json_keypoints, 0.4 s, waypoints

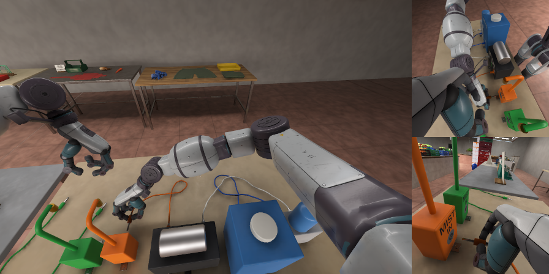R 405 276 881, -40 5 -92, 11 99 0, 2, tips 25 41 133, 27 71 135, 9 56 78. L 448 337 1145, -40 32 -86, -14 90 41, 10, tips 24 -37 133, 26 -80 135, 9 -54 93. Base. Camera 125 -10 1548, 75 -9 -65, -11 -99 0
{"right": {"points": [453.2, 269.9, 991.4, 404.1, 265.0, 881.4, 406.6, 286.5, 881.5], "thumb": [24.5, 41.5, 132.8], "index": [27.0, 71.2, 135.0], "middle": [8.8, 55.9, 78.3]}, "left": {"points": [496.3, 297.7, 1247.7, 446.1, 350.1, 1150.9, 450.2, 323.0, 1138.7], "thumb": [23.9, -36.6, 133.0], "index": [26.3, -79.8, 135.1], "middle": [8.9, -54.2, 92.8]}, "base": [0.0, 0.0, 0.000]}

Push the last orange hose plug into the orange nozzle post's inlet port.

{"right": {"points": [453.0, 268.7, 991.3, 403.9, 265.0, 881.3, 406.3, 284.8, 881.4], "thumb": [26.2, 47.7, 130.6], "index": [27.6, 65.9, 132.8], "middle": [8.9, 56.0, 78.3]}, "left": {"points": [496.3, 297.7, 1247.4, 446.0, 350.1, 1150.7, 450.2, 323.0, 1138.5], "thumb": [23.7, -36.8, 133.0], "middle": [8.9, -54.3, 92.1]}, "base": [-0.1, 0.0, 0.000]}
